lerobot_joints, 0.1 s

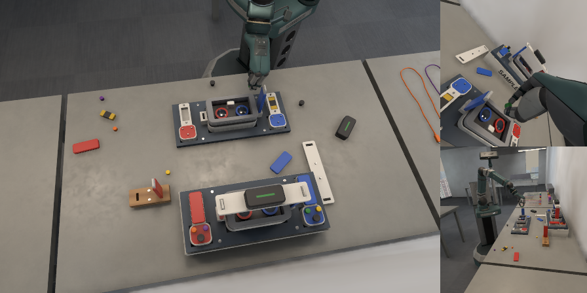R joints -44 7 114 20 -14, 428 369 199, 14 -6 -99, 56 83 3, 2, tips 15 35 124, 16 60 125, 7 45 63. Torso joints 487. Base. Camera 806 658 826, -27 -28 -92, -77 64 3
{"j1.pos": -44.4, "j2.pos": 6.7, "j3.pos": 114.0, "j4.pos": 19.8, "j5.pos": -14.2, "grip.pos": 2, "thumb_x.pos": 14.6, "thumb_y.pos": 35.2, "thumb_z.pos": 124.1, "index_x.pos": 16.0, "index_y.pos": 59.5, "index_z.pos": 125.2, "middle_x.pos": 6.5, "middle_y.pos": 44.8, "middle_z.pos": 63.0, "t1.pos": 486.6, "forward.pos": 0.0, "left.pos": 0.0, "turn_left.pos": 0.0}

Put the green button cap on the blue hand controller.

{"j1.pos": -51.3, "j2.pos": 8.8, "j3.pos": 112.3, "j4.pos": 19.7, "j5.pos": -13.6, "grip.pos": 0, "thumb_x.pos": 15.1, "thumb_y.pos": 42.0, "thumb_z.pos": 122.3, "index_x.pos": 16.9, "index_y.pos": 52.9, "index_z.pos": 123.3, "middle_x.pos": 6.5, "middle_y.pos": 44.9, "middle_z.pos": 63.5, "t1.pos": 486.5, "forward.pos": 0.1, "left.pos": 0.0, "turn_left.pos": 0.0}
